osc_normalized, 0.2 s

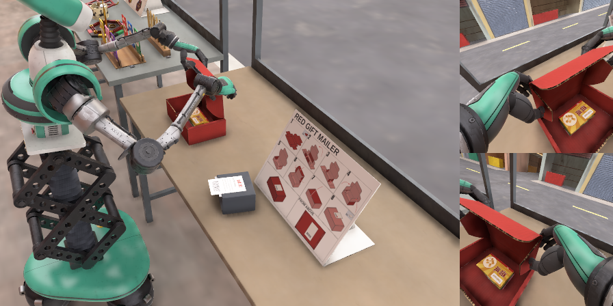R 582 -115 188, 4 49 -87, 95 25 19, 34, tips 14 27 123, 21 75 125, 4 77 124, -13 76 122, -27 78 110. L 581 106 187, 4 -50 -87, -95 25 -18, 38, tips 14 -23 123, 21 -76 125, 4 -77 124, -12 -77 122, -28 -78 110. Base. Camera -48 -1544 1111, 34 72 -61, 90 -43 0

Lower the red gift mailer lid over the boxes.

[-0.085, 0.006, -0.050, 0.028, -0.031, -0.043, 0.55, 0.000, 0.000, 0.000, -0.001, -0.016, 0.003, 0.000, -0.015, 0.002, 0.000, -0.034, 0.000, 0.000, -0.028, 0.000, -0.087, -0.002, -0.049, -0.027, -0.032, 0.045, 0.65, 0.003, -0.016, -0.004, 0.000, 0.017, -0.003, 0.000, 0.014, 0.000, 0.000, 0.019, 0.000, 0.000, 0.016, 0.000, 0.000, 0.000, 0.000]
